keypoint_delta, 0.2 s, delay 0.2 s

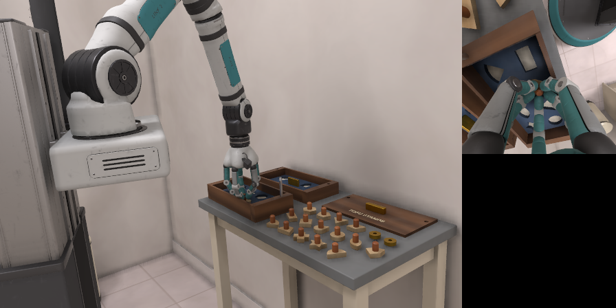R 5 411 1175, 0 100 0, -71 0 70, 17, tips 0 -16 146, 15 -5 146, 10 13 147, -10 14 146, -15 -5 146. Base. Camera 463, -2 24 97, 100 8 0

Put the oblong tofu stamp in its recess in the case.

R509450494503500488497500510t500494500i506498501m503504500r497504500l494498500 B500500500
